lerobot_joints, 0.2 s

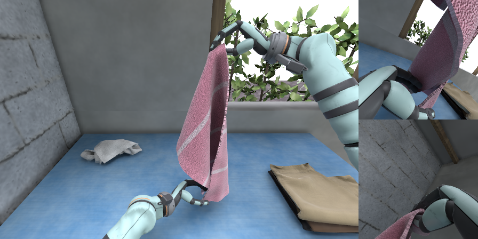R joints 82 45 -18 72 142 -59 -18, 588 -84 1353, 17 88 -45, 22 41 88, 0, tips 14 35 103, 18 42 104, 3 40 106. L joints 35 13 -28 93 63 -39 64, 527 -81 935, -7 -97 -24, -100 7 0, 42, tips 12 -12 104, 18 -67 105, 4 -66 105. Torso joints 240. Base. Head 0 20. Camera 158 -1 1394, 89 0 -46, 0 -100 0
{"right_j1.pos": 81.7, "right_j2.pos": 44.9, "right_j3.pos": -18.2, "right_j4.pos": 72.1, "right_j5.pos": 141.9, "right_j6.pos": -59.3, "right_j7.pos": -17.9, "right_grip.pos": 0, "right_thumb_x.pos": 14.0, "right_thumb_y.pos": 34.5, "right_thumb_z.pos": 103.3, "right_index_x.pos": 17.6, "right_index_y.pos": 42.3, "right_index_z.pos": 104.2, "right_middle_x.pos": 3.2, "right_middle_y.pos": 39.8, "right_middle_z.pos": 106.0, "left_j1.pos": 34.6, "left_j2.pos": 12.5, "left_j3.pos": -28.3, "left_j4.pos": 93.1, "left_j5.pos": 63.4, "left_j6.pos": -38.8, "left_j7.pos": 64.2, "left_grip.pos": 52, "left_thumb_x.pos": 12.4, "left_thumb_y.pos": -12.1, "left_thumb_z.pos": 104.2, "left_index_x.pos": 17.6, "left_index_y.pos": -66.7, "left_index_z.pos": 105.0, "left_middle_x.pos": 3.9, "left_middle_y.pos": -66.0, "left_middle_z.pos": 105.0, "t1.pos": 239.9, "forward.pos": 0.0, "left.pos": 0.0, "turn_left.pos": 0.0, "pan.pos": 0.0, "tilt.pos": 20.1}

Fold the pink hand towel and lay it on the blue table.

{"right_j1.pos": 81.7, "right_j2.pos": 44.9, "right_j3.pos": -18.2, "right_j4.pos": 72.1, "right_j5.pos": 141.9, "right_j6.pos": -59.4, "right_j7.pos": -17.9, "right_grip.pos": 0, "right_thumb_x.pos": 19.5, "right_thumb_y.pos": 70.6, "right_thumb_z.pos": 78.6, "right_index_x.pos": 15.6, "right_index_y.pos": 18.9, "right_index_z.pos": 89.6, "right_middle_x.pos": 5.1, "right_middle_y.pos": 23.9, "right_middle_z.pos": 95.5, "left_j1.pos": 34.6, "left_j2.pos": 12.6, "left_j3.pos": -28.3, "left_j4.pos": 93.1, "left_j5.pos": 63.4, "left_j6.pos": -38.8, "left_j7.pos": 64.2, "left_grip.pos": 42, "left_thumb_x.pos": 13.2, "left_thumb_y.pos": -16.0, "left_thumb_z.pos": 104.1, "left_index_x.pos": 17.6, "left_index_y.pos": -63.8, "left_index_z.pos": 105.0, "left_middle_x.pos": 3.9, "left_middle_y.pos": -63.2, "left_middle_z.pos": 105.0, "t1.pos": 239.9, "forward.pos": 0.0, "left.pos": 0.0, "turn_left.pos": 0.0, "pan.pos": 0.0, "tilt.pos": 20.1}
